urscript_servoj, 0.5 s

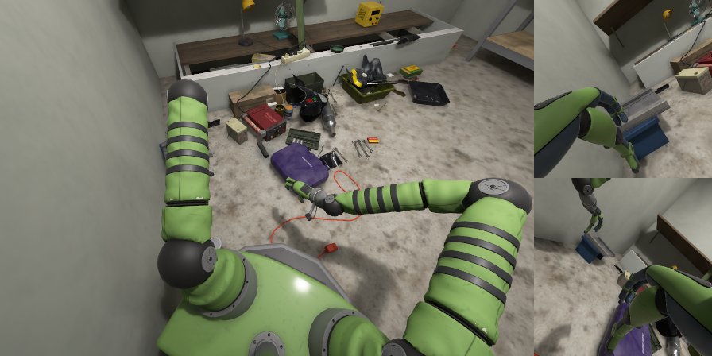R joints 13 70 33 122 -4 -34 -82, 518 109 321, 31 23 -92, 32 89 33, 70, tips 15 -2 145, 23 83 144, 6 83 144. L joints 18 55 -38 126 9 -66 18, 440 641 282, 25 34 -91, -54 -73 -42, 63, tips 15 -2 145, 23 -80 144, 6 -81 144. Torso joints 27. Camera 38 31 1129, 52 24 -82, 42 -91 0
servoj([0.2278, 1.2228, 0.5746, 2.1226, -0.0701, -0.5942, -1.4232]) # right
rq_move(103) # right
set_thumb([0.015, -0.002, 0.145]) # right
set_index([0.023, 0.083, 0.144]) # right
set_middle([0.006, 0.083, 0.144]) # right
servoj([0.3088, 0.9639, -0.6641, 2.1927, 0.1488, -1.1550, 0.3136]) # left
rq_move(118) # left
set_thumb([0.015, -0.002, 0.145]) # left
set_index([0.023, -0.080, 0.144]) # left
set_middle([0.006, -0.081, 0.144]) # left
set_torso([0.027])

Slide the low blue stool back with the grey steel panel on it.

servoj([0.2279, 1.2238, 0.5742, 2.1220, -0.0706, -0.5946, -1.4234]) # right
set_thumb([0.015, -0.002, 0.144]) # right
servoj([0.2293, 0.8778, -0.6757, 2.3051, 0.1326, -1.1323, 0.2900]) # left
rq_move(117) # left
